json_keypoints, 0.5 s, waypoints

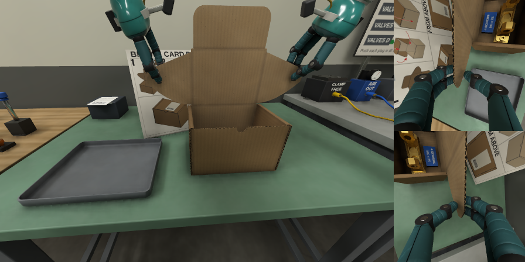R 619 -235 210, 31 27 -91, 94 3 33, 5, tips 0 -11 146, 12 11 147, -12 11 147. L 574 121 210, 37 -18 -91, -92 -21 -33, 12, tips 0 17 145, 12 -13 147, -12 -13 147. Base. Head 3 29. Camera 199 4 256, 88 4 -48, 5 -100 0
{"right": {"points": [581.8, -267.4, 319.7, 607.0, -235.2, 206.2, 631.0, -234.3, 214.6], "thumb": [0.0, -11.4, 145.8], "index": [11.5, 11.1, 147.1], "middle": [-11.5, 11.1, 147.1]}, "left": {"points": [529.9, 142.3, 319.9, 559.5, 117.5, 205.1, 589.3, 124.3, 215.9], "thumb": [0.0, 16.8, 145.2], "index": [11.5, -12.9, 146.7], "middle": [-11.5, -12.6, 146.9]}, "base": [0.0, 0.0, 0.000], "head": [0.049, 0.500]}

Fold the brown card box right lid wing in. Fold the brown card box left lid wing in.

{"right": {"points": [566.8, -259.4, 324.9, 584.4, -233.7, 208.6, 603.6, -238.2, 212.2], "thumb": [0.0, 4.6, 139.0], "index": [11.5, -1.4, 142.5], "middle": [-11.5, -2.5, 142.0]}, "left": {"points": [517.7, 129.8, 325.2, 541.0, 110.1, 208.7, 558.3, 119.3, 212.3], "thumb": [0.0, 8.8, 145.3], "index": [11.5, -5.0, 146.3], "middle": [-11.5, -8.2, 146.2]}, "base": [0.0, -0.4, -0.001]}
